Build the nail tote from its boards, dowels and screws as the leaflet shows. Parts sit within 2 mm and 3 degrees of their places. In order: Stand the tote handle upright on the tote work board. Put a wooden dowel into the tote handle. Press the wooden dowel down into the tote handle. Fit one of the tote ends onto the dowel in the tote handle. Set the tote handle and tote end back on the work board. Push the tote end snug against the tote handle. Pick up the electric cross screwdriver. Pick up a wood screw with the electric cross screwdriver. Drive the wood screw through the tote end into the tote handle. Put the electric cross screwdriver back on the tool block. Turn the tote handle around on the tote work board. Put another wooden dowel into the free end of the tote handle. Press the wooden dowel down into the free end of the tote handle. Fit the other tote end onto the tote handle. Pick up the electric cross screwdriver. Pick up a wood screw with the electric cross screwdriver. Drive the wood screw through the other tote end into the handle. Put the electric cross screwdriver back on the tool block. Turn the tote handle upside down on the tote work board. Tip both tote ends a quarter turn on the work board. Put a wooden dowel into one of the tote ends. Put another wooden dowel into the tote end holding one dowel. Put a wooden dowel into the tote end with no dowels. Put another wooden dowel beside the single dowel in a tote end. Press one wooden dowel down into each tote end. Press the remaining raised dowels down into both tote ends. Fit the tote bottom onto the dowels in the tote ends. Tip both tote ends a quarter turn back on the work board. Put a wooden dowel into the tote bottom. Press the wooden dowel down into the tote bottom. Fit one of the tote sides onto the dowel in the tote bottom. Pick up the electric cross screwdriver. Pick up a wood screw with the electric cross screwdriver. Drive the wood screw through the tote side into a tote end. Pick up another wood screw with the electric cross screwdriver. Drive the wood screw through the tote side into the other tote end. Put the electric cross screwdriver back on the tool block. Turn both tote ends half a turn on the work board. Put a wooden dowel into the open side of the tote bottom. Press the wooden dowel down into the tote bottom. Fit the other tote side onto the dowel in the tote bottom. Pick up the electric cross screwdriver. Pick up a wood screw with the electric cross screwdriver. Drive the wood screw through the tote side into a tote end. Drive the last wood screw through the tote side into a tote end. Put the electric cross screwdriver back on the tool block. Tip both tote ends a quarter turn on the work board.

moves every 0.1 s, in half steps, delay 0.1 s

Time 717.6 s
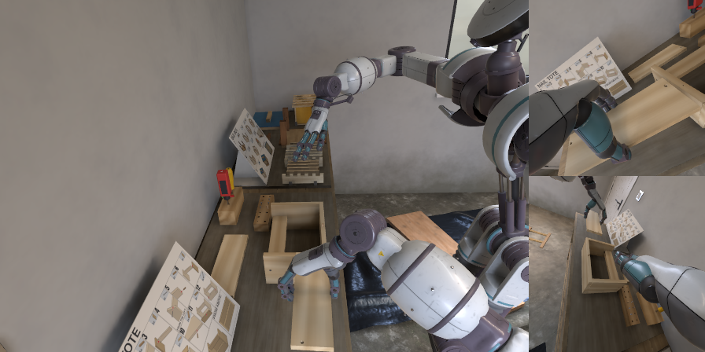C529 R540646556500600500437500423035t572628592i538677620m506689625e646588644 L516673409500600500599500489089t521497653i530388654m506387654e619656329

L501460601
L501476604
L500490608500498500500
L502502612
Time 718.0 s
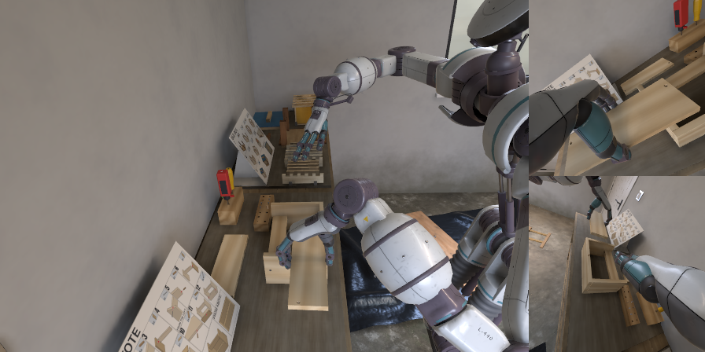C529 R540646556500600500437500423035t572628592i538677620m506689625e646588644 L516665429500600500599500489089t521497653i530388654m506387654e602663343

L501508614
L501510614
L501510614
L502510612
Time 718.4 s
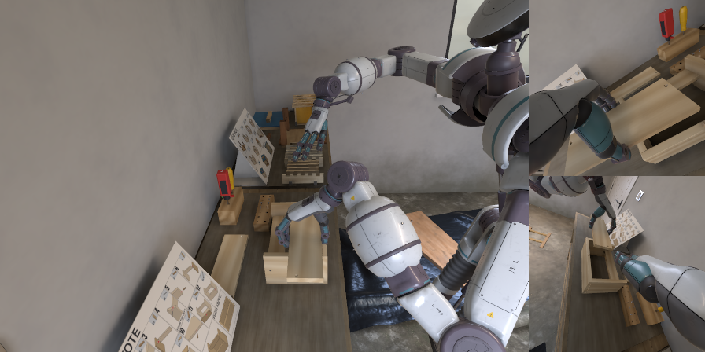C529 R540646556500600500437500423035t572628592i538677620m506689625e646588644 L517666451500600500600500490089t521497653i530388654m506387654e590671362

L502510612
L503510611e462514592
L502510607e467510586
L502516587e478508569
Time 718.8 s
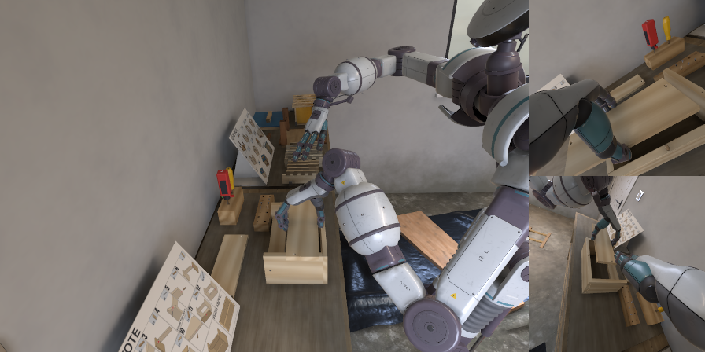C529 R540646556500600500437500423035t572628592i538677620m506689625e646588644 L517669474500600500600499490089t521497653i530388654m506387654e581675382

L501520562
L501522534
L500514513
L502508501
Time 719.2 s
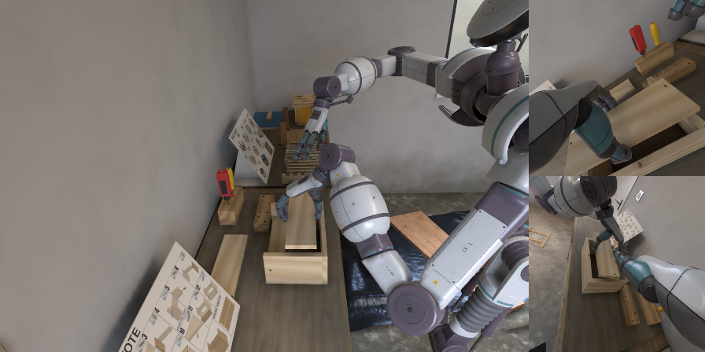C529 R540646556500600500437500423035t572628592i538677620m506689625e646588644 L517672488500600499599499490089t521497653i530388654m506387654e578677393

hold
Lt503468499i499520500
hold
hold
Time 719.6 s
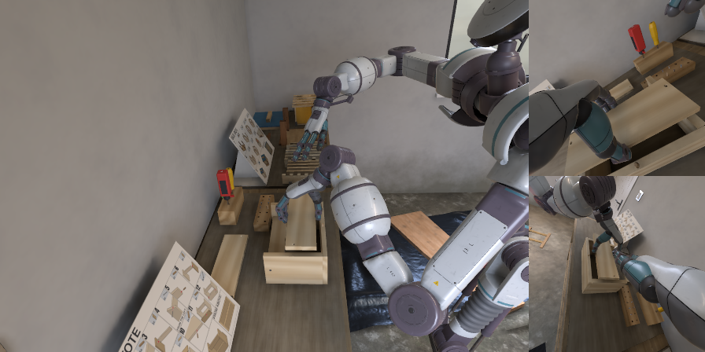C529 R541646556500600500437500423035t572628592i538677620m506689625e647588644 L517674488500600500599500490089t521497653i530388654m506387654e579677393

L508500499
L517502498
L530504498501498498500
L535504498500498497500t500468498m501511500
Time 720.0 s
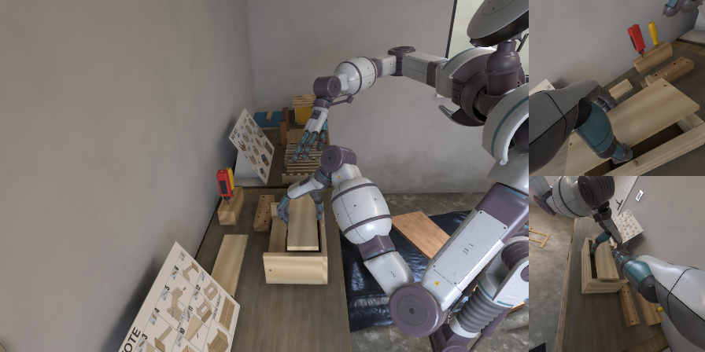C529 R540646556500600500437500423035t572628592i538677620m506689625e647588644 L519674488500600500599500490089t522497654i529388655m505387654e580678392

L530506498
L520510498
L508510499
L503508500
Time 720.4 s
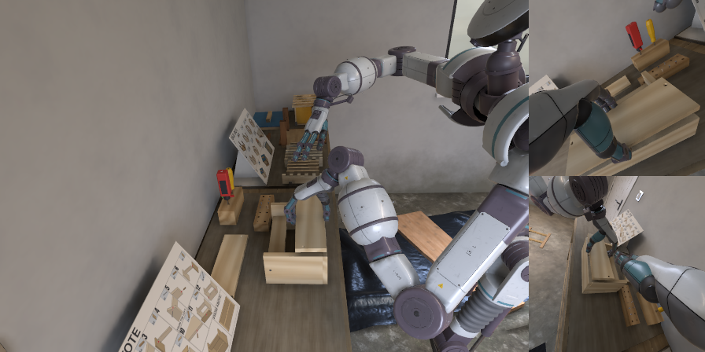C529 R541646556500600500437500423035t572628592i538677620m506689625e647588644 L524676488501600500600499491089t522497654i530388655m506387655e583680392

hold
hold
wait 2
L501500498
L501500498498500499500
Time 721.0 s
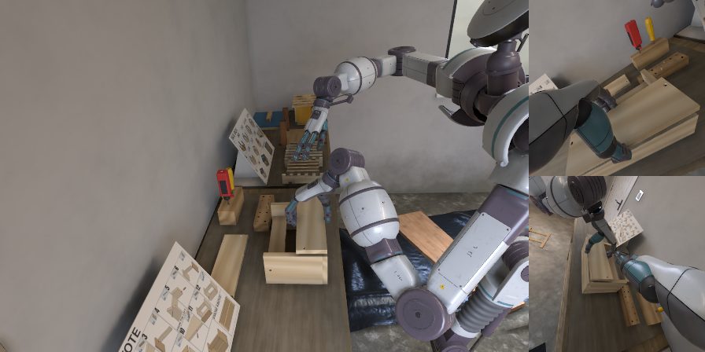C529 R541646556500600500437500423035t572628592i538677620m506689625e647588644 L525677488501600500600499491089t522497654i530388655m506387655e584680391

L500502500
L500502500497502500500
hold
L500502500
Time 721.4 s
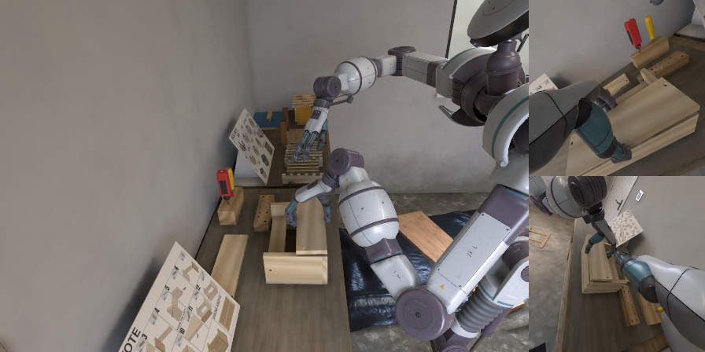C529 R540646556500600500437500423035t572628592i538677620m506689625e647588644 L525678488502600498600498490089t522497654i530388655m506387655e583680392

L500504500
L500508500
L501506498
L500504500
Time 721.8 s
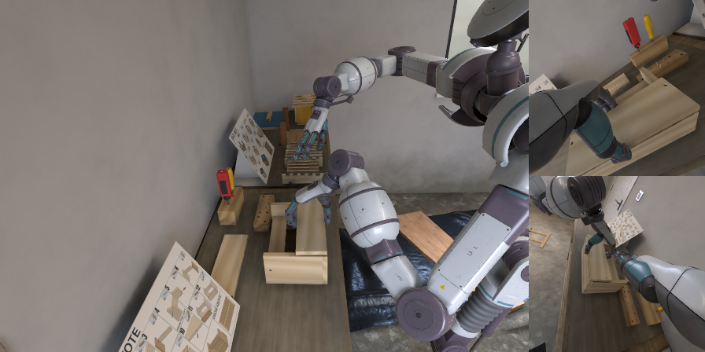C529 R540646556500600500437500423035t572628592i538677620m506689625e646588644 L525679487502600498599498490089t522497654i530388655m506387655e584680391

L500504500
hold
hold
hold
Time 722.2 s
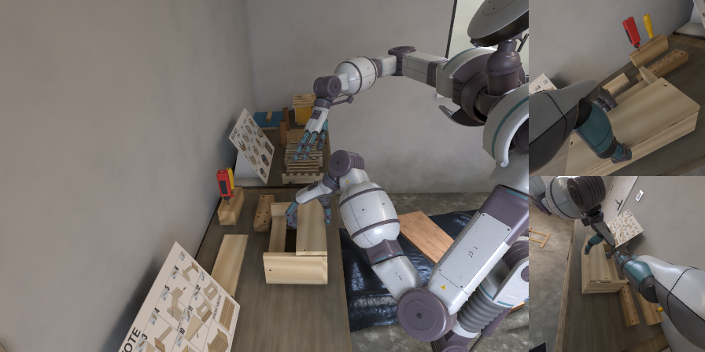C529 R541646556500600500437500423035t572628592i538677620m506689625e647588644 L525679488502600498599498490089t522497653i530388655m506387655e584680391

hold
hold
hold
hold
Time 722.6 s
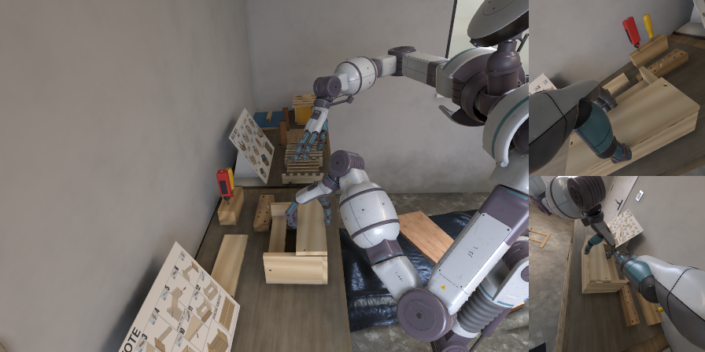C529 R541646556500600500437500423035t572628592i538677620m506689625e646588644 L525679488502600498599498490089t522497653i530388655m506387655e584680391

hold
hold
hold
hold
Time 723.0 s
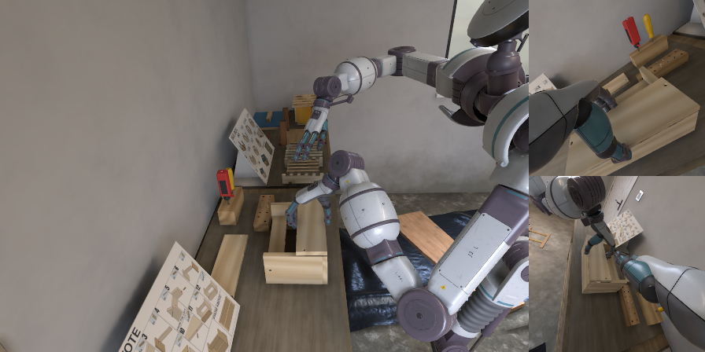C529 R541646556500600500437500423035t572628592i538677620m506689625e646588644 L525679488502600498599498490089t522497653i530388655m506387655e584680391

L500504500t500462497i500525500m500514499
L501508498t501458496i500528499m500515499
L501512498499500502500t501457495m500516498
L501516498500500503500i499529498
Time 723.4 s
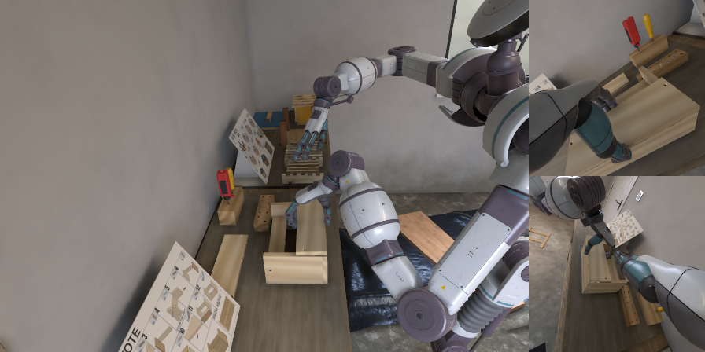C529 R541646556500600500437500423035t572628592i538677620m506689625e647588644 L525679488502600498599498490088t521497654i530388655m506387655e584680391

L501518498500500503500t501457495
L501520498500500503500
L501520498
L501520498
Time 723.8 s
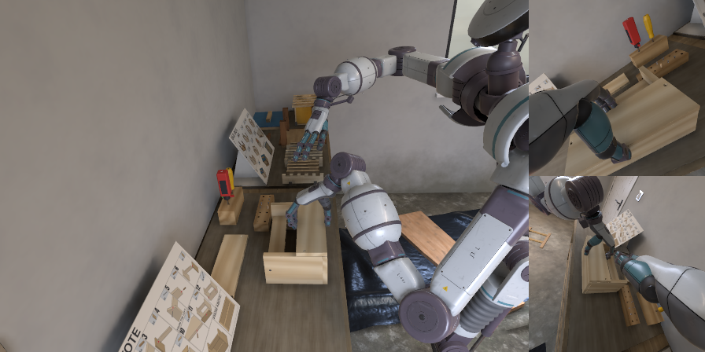C529 R541646556500600500437500423035t572628592i538677620m506689625e647588644 L525681488500600498600500490088t521496653i529388655m506387654e585681390

L500522497t503456495m500515499
L500524497
hold
L500524497
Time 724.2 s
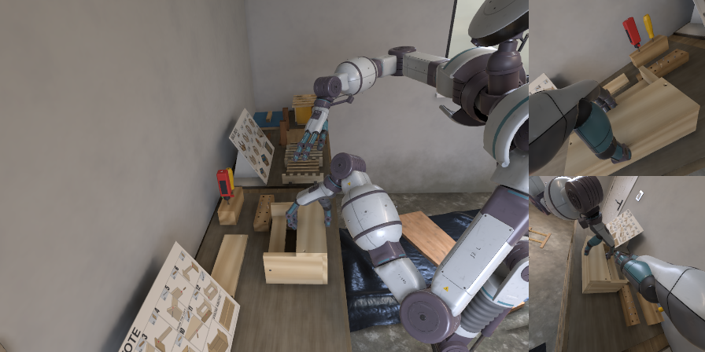C529 R541646556500600500437500423035t572628592i538677620m506689625e646588644 L525681488499600498600500490088t521497653i529388655m505388654e586681390

L500526497
hold
hold
hold
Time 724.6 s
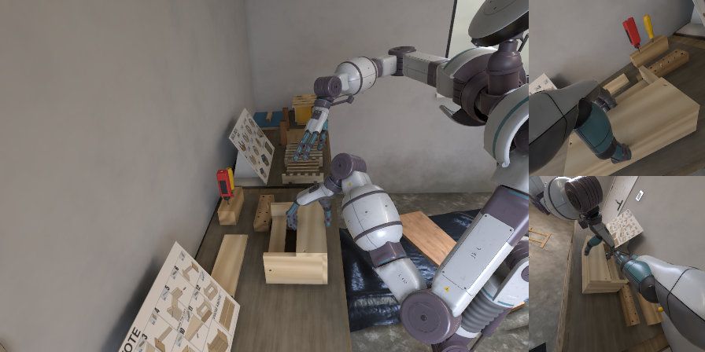C529 R541646556500600500437500423035t572628592i538677620m506689625e646588644 L525681488499600499599501490088t521496653i529388654m505388654e586681390

L500518497
L501512498
L501508498
L501506498
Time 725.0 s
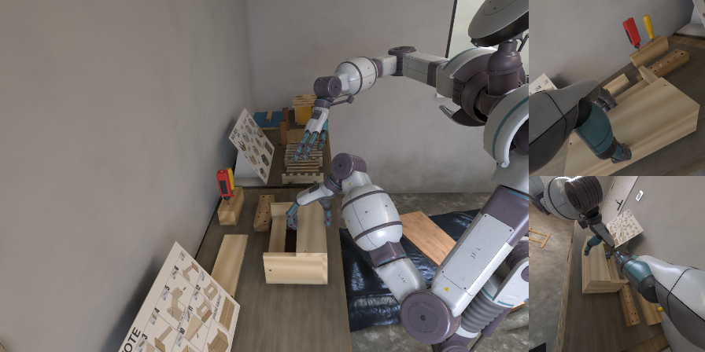C529 R541646556500600500437500423035t572628592i538677620m506689625e646588644 L525681488499600498599501490088t521496653i529388654m505387654e586681390

hold
L501504498
hold
hold
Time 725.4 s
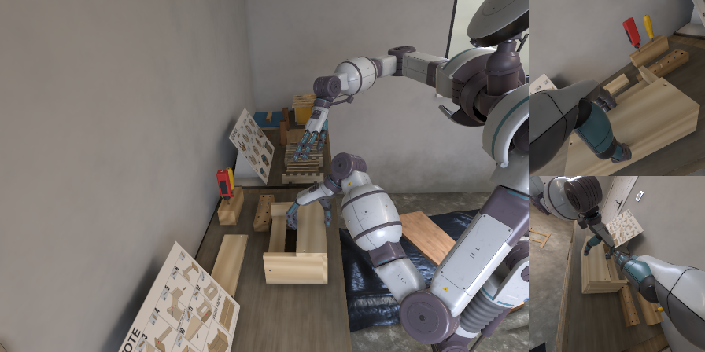C529 R541646556500600500437500423035t572628592i538677620m506689625e647588644 L525681488499600498599501490088t521496653i529388655m505387654e586681390

hold
hold
Rt501500500
Rt515489507i498493508m500496504
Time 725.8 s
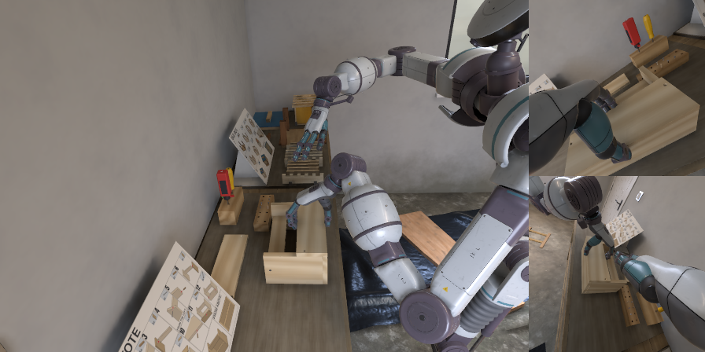C529 R541646556500600500437500423035t572628592i538677620m506689625e647588644 L525681488499600498599501490088t521497653i529388655m505387654e586681390

Rt528457528i496482518m500482516
Rt514421549i494464528m500465524
Rt470394556i494463525m500453523
Rt431400538i496475515m500459514
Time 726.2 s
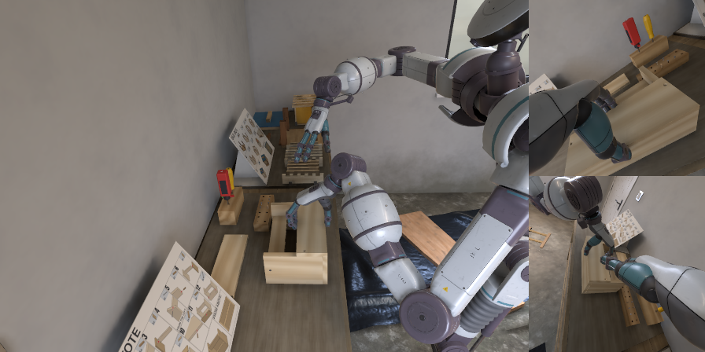C529 R541646556500600500437500423054t598591616i534660637m506672641e647588644 L525681488499600498599501490088t521497653i529388655m505387654e586681390

Rt433431514i498484507m500475505
Rt463464498
Rt484485496
Rt493495498
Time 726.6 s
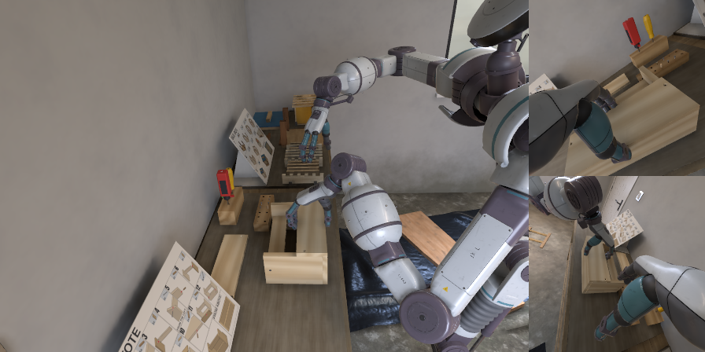C529 R541646556500600500437500423118t529491654i530628654m506631654e647588644 L525681488499600498599501490088t521497653i529388655m505387654e586681390

hold
hold
hold
R484496497503504500500t499505501i500502499m500498500
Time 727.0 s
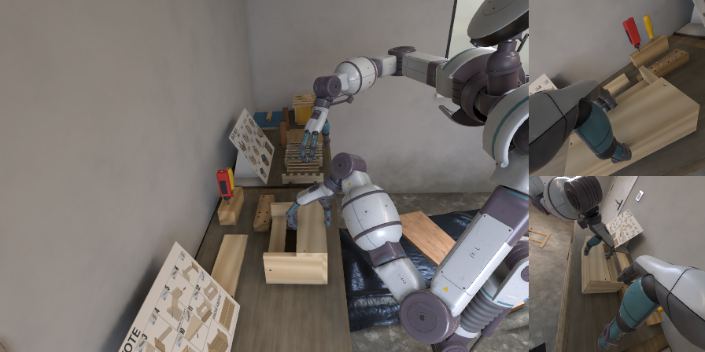C529 R541646556500600500437500423119t522486652i530625655m506631654e647588644 L525681488499600498599501490088t521497653i529388655m505387654e586681390

R464494497503508500500t500509501i500499499m500495500
R438490494504516501500t500512501i500496499m500492500
R421490493506522502500t500512501i500495499m500490501
R414490492507524501500t500506500i500495498m499489500
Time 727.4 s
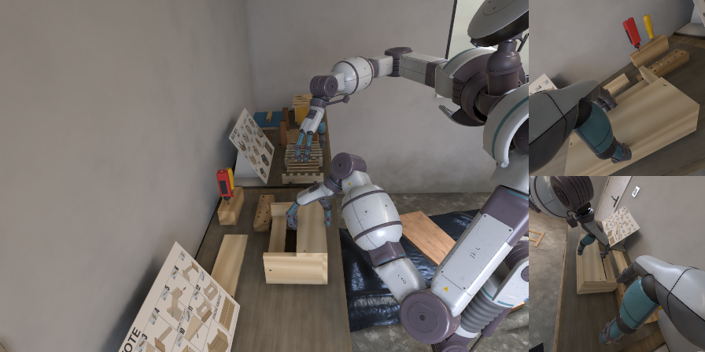C529 R534645556500600501432501426108t522495653i530621656m506626654e641588643 L525681488499600498599501490088t521496653i529388655m505387654e586681390

R412494491506524502500t500506500i500494499m499489500
R408498493506526502500t500504500i500496500m500495500e424498477
R400502494505528504500i500495500m500495500e419498473
R391502492505530504500t500504500i500498500m500499500e415500468 L501504498500500500500
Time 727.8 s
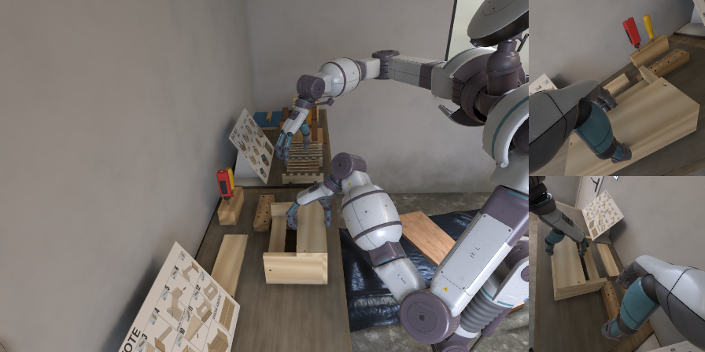C529 R517643555501600505421504439090t522504653i530614655m506614654e625589639 L525681488499600498599501490088t521496653i529388655m505387654e586681390

R387508491502532504500t500506500i500497500m500498500e412506463
R381502492501532506500t499500500i500499500e413504458
R383506493499534504500t500498500m500499500e414506454
R383504493499534504500t500497500e415504449
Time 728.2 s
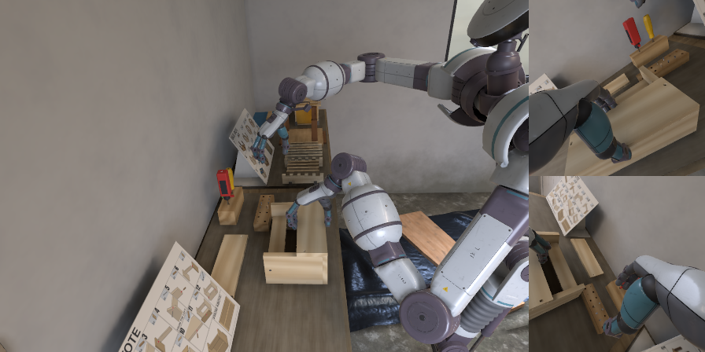C529 R495644553501600506410503457083t522508653i530611655m506612654e608589632 L525681487499600498600501490088t522496653i529388654m505387654e586681390

R384504491499534504500e417504446
R384506491499532504500e417506444
R383506493497532503500e418506439
R383506493497532503500e420506433
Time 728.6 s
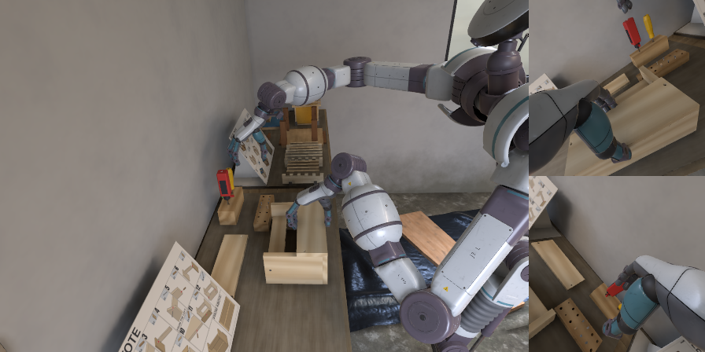C529 R472645552501600504402502479085t521506653i530610655m506611654e591590621 L525681487499600498600501490088t522496653i529388654m505387654e586681390

R387506494496532505500e426506430
R405512493497526503500e438508437
R428524496497520503500e453512450
R457530499499512502500
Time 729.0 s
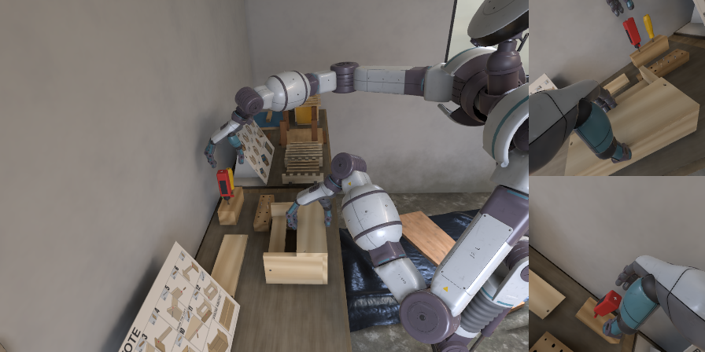C529 R450646550501600500400501499085t521506653i530610655m506611654e576591608 L525681487499600498600501490088t522496653i529388655m505387654e586681390

R479524501500506503500 L500504500
R494514501
hold
hold
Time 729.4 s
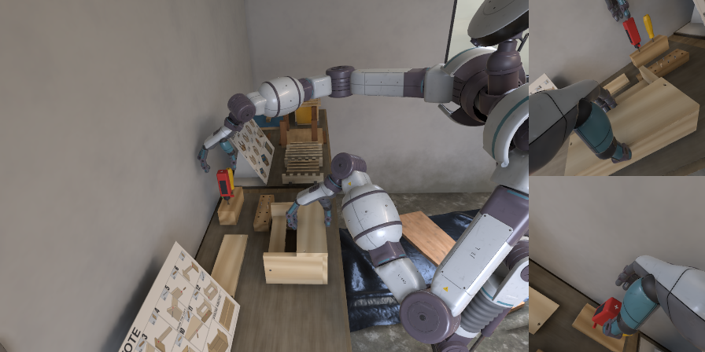C529 R444650550501600500400501505085t521506653i530610655m506611654e572593603 L525681487499600498600501490088t522496653i529388654m505387654e586681390

Lt501456495
hold
hold
hold
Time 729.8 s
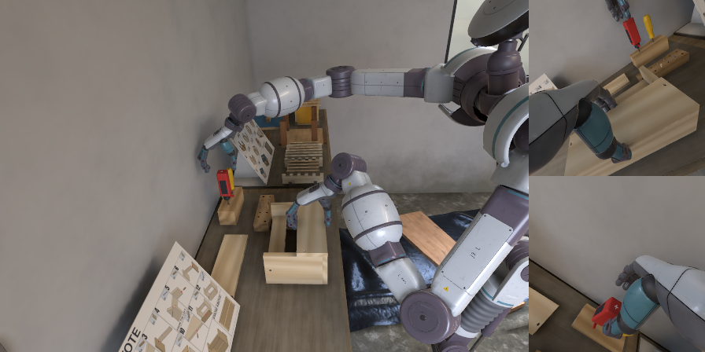C529 R444650550500600500400500505085t521506653i530610655m506611654e572593603 L525681487499600498600501490088t522496653i529388655m505387654e586681390

R500498500
hold
hold
hold
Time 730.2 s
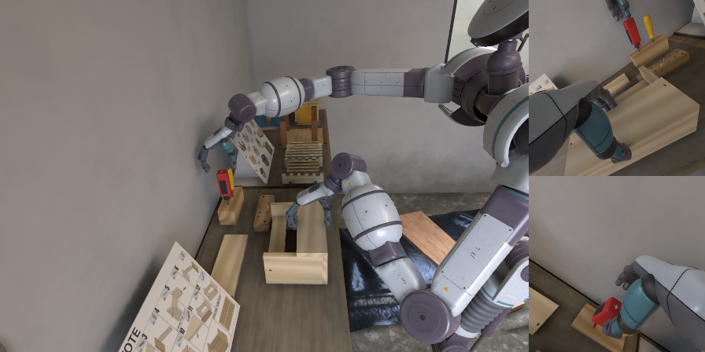C529 R444650550500600500400500505085t521506653i530610655m506611654e572593603 L525681488499600498600501490088t521496653i529388655m505387654e586681390

hold
R500506503t500501500i500498500m500498500
R501514506500502500500t500503500m500499500
R501528508t500512500i500492500m500496500
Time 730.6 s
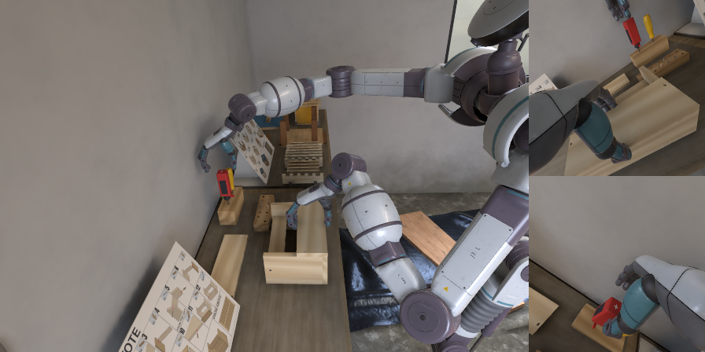C529 R444650550500600500400500505085t521506653i530610655m506611654e572593603 L525681488499600498600501490088t521496653i529388655m505387654e586681390

R504540508t500501500i500499500m500499500
R502554507m500499500
R502562504
R500568500e500526497
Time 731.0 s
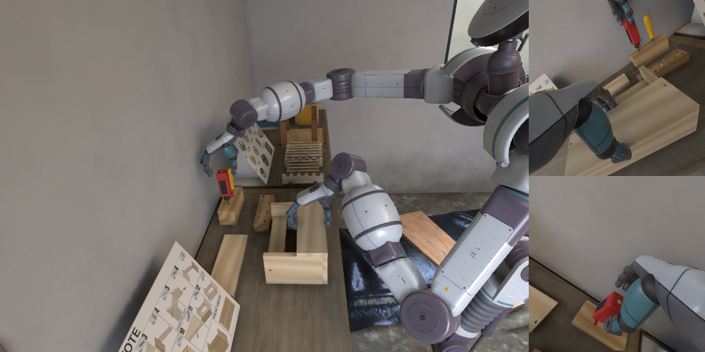C529 R445658552500600500400500506078t521510653i530607655m506609654e573597604 L525681488499600498600501490088t521496653i529388654m505387654e586681390

R501568498e498524496
R500564500e499524494
R500554500
R500544500
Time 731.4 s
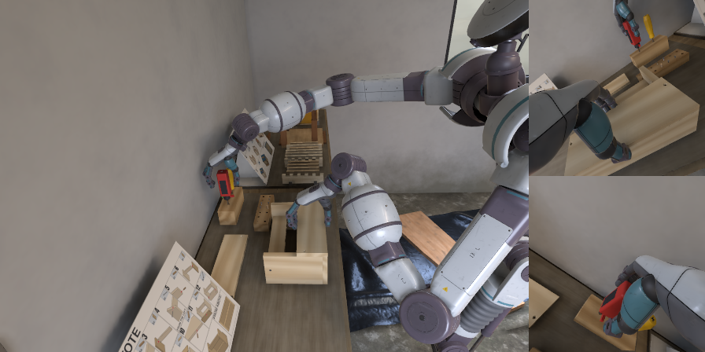C529 R445671552500600500400500506080t521508653i530608655m506609654e573602603 L525681488499600498600501490088t521496653i529388655m505387654e586681390

R501538498
R498522499
R498514499
R500506500
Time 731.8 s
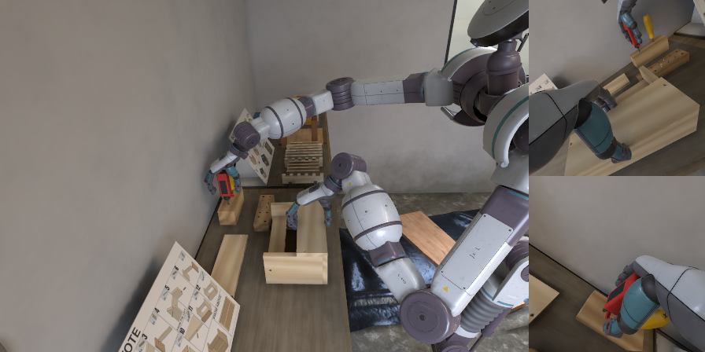C529 R445678552500600500400500506080t521508653i530608655m506609654e573606602 L525681488499600498600501490088t521496653i529388655m505387654e586681390

hold
Rt500501500i500498500m500498500
Rt500505500i500495500m500495500
hold
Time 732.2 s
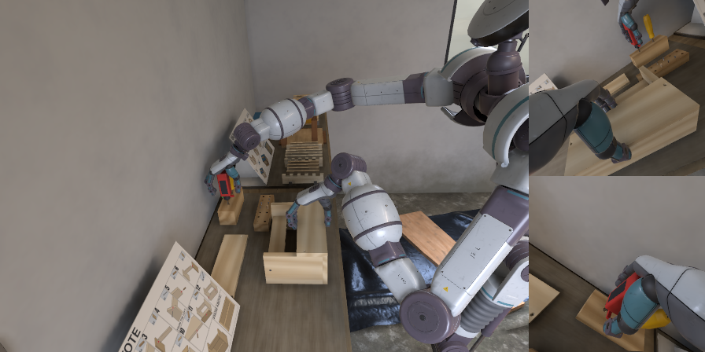C529 R445679552500600500400500506080t521508653i530608655m506609654e573606602 L525681488499600498600501490088t521496653i529388655m505387654e586681390

Rt500505500i500495500m500495500
Rt500504500i500495500m500495500
Rt500504500i500495500m500495500
Rt500504500i500495500m500495500
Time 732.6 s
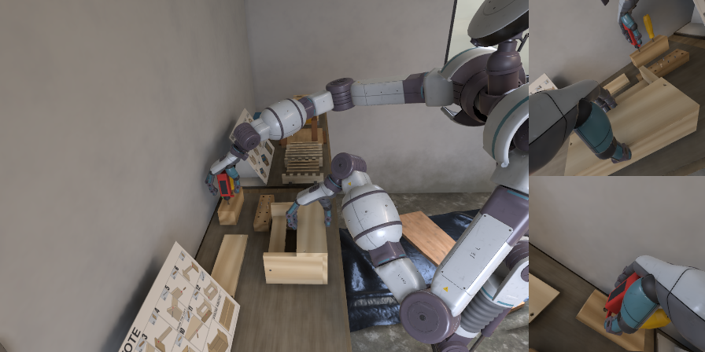C529 R445679552500600500400500506068t522513653i529601655m506602654e573606602 L525681488499600498600501490088t521496653i529388654m505387654e586681390

Rt500504500i500495500m500495500
Rt500504500i500495500m500495500
Rt500504500i500495500m500495500
Rt500504500i500495500m500495500
